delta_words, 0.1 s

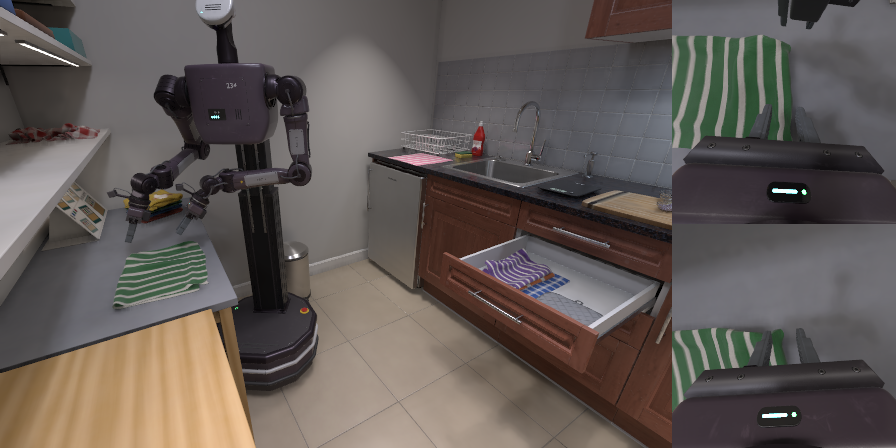R -771 497 1078, -34 90 -27, -43 11 90, 34. L -613 496 1140, -56 75 -35, -43 10 90, 34. Base. Camera 1356, -1 39 92, 100 2 0

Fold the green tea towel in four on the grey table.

R right 1 up 5 L right 1 up 4 away 1 tipaway 0 B500500500
